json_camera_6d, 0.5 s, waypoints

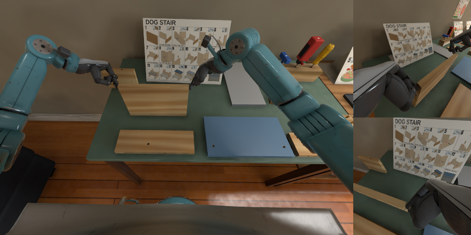R 57 -116 551, -56 72 41, 3 -48 88, 0, tips 21 44 80, 18 44 123, 6 44 75. L -233 -121 552, 56 73 39, -36 64 -68, 0, tips 21 -44 80, 17 -47 124, 6 -44 74. Base. Camera 1367, 0 -56 -83
{"right": {"position": [0.057, -0.116, 0.551], "rotation": [-0.825, -0.509, -0.245, 0.034, -0.478, 0.878], "gripper": 0.000, "thumb": [0.021, 0.044, 0.080], "index": [0.018, 0.044, 0.123], "middle": [0.006, 0.044, 0.075]}, "left": {"position": [-0.233, -0.121, 0.552], "rotation": [0.747, -0.233, -0.623, -0.363, 0.641, -0.676], "gripper": 0.000, "thumb": [0.021, -0.044, 0.080], "index": [0.017, -0.047, 0.124], "middle": [0.006, -0.044, 0.074]}, "base": [0.000, 0.000, 0.000]}

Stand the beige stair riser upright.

{"right": {"position": [0.077, -0.136, 0.522], "rotation": [-0.824, -0.502, -0.261, 0.020, -0.487, 0.873], "gripper": 0.000, "thumb": [0.021, 0.044, 0.080], "index": [0.018, 0.044, 0.124], "middle": [0.006, 0.044, 0.075]}, "left": {"position": [-0.253, -0.140, 0.523], "rotation": [0.744, -0.233, -0.627, -0.361, 0.649, -0.670], "gripper": 0.000, "thumb": [0.021, -0.045, 0.080], "index": [0.017, -0.054, 0.126], "middle": [0.006, -0.044, 0.075]}, "base": [0.000, 0.000, 0.000]}
